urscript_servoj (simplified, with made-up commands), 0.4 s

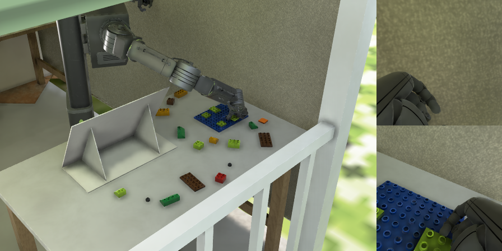R joints 74 48 -112 72 138 -29 -32, 545 -228 17, -25 32 -91, 87 49 -7, 16, tips 14 19 91, 14 58 92, 6 37 53, -9 36 47, -18 35 43. L joints 70 136 -87 130 51 -23 51, 300 558 272, 31 15 -94, -85 -39 -34, 9, tips 14 -24 91, 14 -55 92, 5 -37 62, -8 -34 56, -18 -33 50. Torso joints 760. Base. Camera -37 -1831 1077, 19 82 -55, 97 -23 0
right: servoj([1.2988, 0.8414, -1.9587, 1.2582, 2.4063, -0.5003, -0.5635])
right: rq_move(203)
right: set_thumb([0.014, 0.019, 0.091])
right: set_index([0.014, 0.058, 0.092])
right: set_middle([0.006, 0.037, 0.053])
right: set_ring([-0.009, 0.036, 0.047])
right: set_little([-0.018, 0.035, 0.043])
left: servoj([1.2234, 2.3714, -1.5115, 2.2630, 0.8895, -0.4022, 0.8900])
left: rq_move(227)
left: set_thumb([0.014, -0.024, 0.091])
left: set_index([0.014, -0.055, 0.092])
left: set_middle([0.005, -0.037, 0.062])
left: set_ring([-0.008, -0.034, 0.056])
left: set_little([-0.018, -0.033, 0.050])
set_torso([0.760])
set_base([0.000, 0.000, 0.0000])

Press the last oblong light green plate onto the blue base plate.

right: servoj([1.2782, 0.8267, -1.9472, 1.2336, 2.4097, -0.5031, -0.5746])
right: rq_move(251)
right: set_thumb([0.014, 0.023, 0.089])
right: set_index([0.014, 0.053, 0.090])
right: set_little([-0.018, 0.034, 0.044])
left: rq_move(228)
left: set_index([0.015, -0.054, 0.092])
left: set_middle([0.005, -0.037, 0.061])
left: set_ring([-0.008, -0.034, 0.055])
